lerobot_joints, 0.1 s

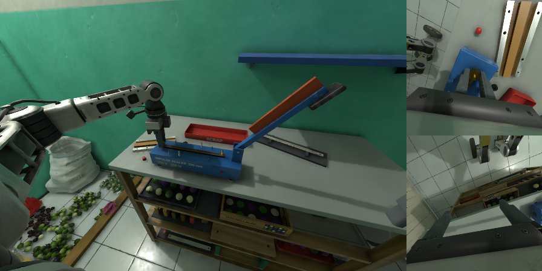R joints 129 66 -103 125 -64 100 -120, 319 -250 220, 0 0 -100, 0 100 0, 110. L joints 85 61 -81 89 87 -95 -41, 473 361 91, 0 0 -100, 93 37 0, 22. Torso joints 383. Base. Camera 122 34 425, 77 32 -56, 38 -93 0
{"right_j1.pos": 128.9, "right_j2.pos": 65.9, "right_j3.pos": -102.5, "right_j4.pos": 125.3, "right_j5.pos": -63.9, "right_j6.pos": 99.7, "right_j7.pos": -120.2, "right_grip.pos": 100, "left_j1.pos": 84.9, "left_j2.pos": 61.4, "left_j3.pos": -80.5, "left_j4.pos": 88.9, "left_j5.pos": 87.4, "left_j6.pos": -95.2, "left_j7.pos": -41.0, "left_grip.pos": 20, "t1.pos": 383.1, "forward.pos": 0.0, "left.pos": 0.0, "turn_left.pos": 0.0}

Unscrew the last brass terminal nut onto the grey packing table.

{"right_j1.pos": 128.9, "right_j2.pos": 65.9, "right_j3.pos": -102.5, "right_j4.pos": 125.3, "right_j5.pos": -63.9, "right_j6.pos": 99.7, "right_j7.pos": -120.2, "right_grip.pos": 100, "left_j1.pos": 83.7, "left_j2.pos": 61.4, "left_j3.pos": -79.0, "left_j4.pos": 88.8, "left_j5.pos": 87.0, "left_j6.pos": -95.7, "left_j7.pos": -13.2, "left_grip.pos": 0, "t1.pos": 383.2, "forward.pos": 0.0, "left.pos": 0.0, "turn_left.pos": 0.0}
